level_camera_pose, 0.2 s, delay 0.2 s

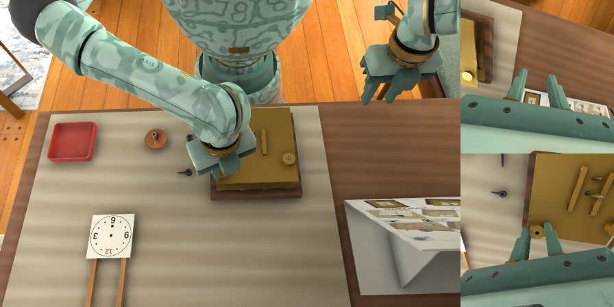R -28 602 258, 0 100 0, 91 0 41, 26. L 273 531 377, 0 100 0, 100 0 6, 36. Base. Camera 706, -2 90 44, 100 3 0
R493651314500600500591500541026 L568633344500600500600500506036 B500500500

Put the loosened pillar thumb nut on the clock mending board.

R486644314500600500600500504000 L568633344500600500576500565036
